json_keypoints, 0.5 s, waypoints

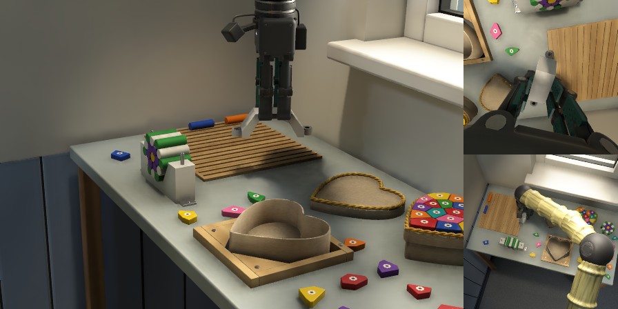R 859 -201 928, 1 0 -100, 73 68 1, 34. Camera -123 -899 1295, 73 58 -35, 63 -78 1
{"arm": {"points": [857.7, -200.1, 1047.8, 839.8, -219.0, 927.6, 879.1, -182.5, 928.0]}}

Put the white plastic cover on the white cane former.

{"arm": {"points": [784.5, -145.6, 1072.6, 761.6, -150.7, 952.4, 809.5, -141.3, 952.8]}}
